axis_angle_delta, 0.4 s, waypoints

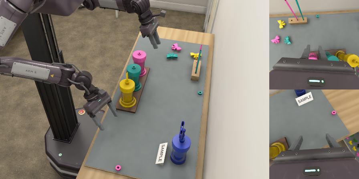R 333 -309 895, 53 -22 -82, -38 -93 1, 83. L 457 96 1038, 42 -6 -91, -16 -99 -1, 29. Base. Camera 614 -995 1823, -17 69 -71, 97 24 1

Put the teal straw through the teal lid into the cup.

right position: 0.1 0.0 0.0
left position: 15.2 6.6 -1.1; rotation: -0.12 -0.40 0.91 9.9
base: 0.0 0.0 0.0
